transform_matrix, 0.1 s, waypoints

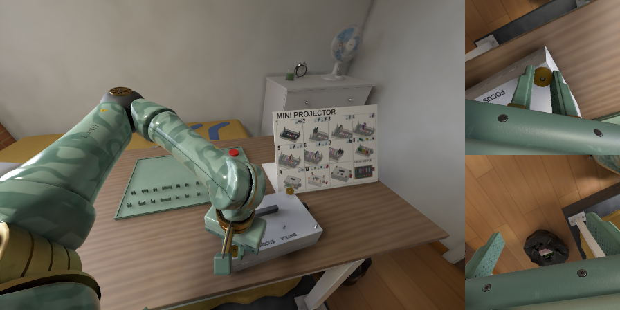R 401 -442 981, 0 0 -100, -56 83 0, 110. L 341 157 883, 0 0 -100, -17 99 0, 22. Base. Head 36 35. Camera 184 51 1283, 66 47 -58, 58 -81 0
right matrix: -0.829 -0.559 -0.003 0.401 -0.559 0.829 0.000 -0.442 0.003 0.002 -1.000 0.981; gripper: 0.110
left matrix: -0.985 -0.170 -0.002 0.341 -0.170 0.985 0.001 0.157 0.002 0.001 -1.000 0.883; gripper: 0.022
base: 0.000 0.000 0.000
head: 0.620 0.617

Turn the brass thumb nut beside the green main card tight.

left matrix: -0.999 0.047 -0.003 0.341 0.047 0.999 0.002 0.156 0.003 0.001 -1.000 0.884; gripper: 0.000
head: 0.615 0.620
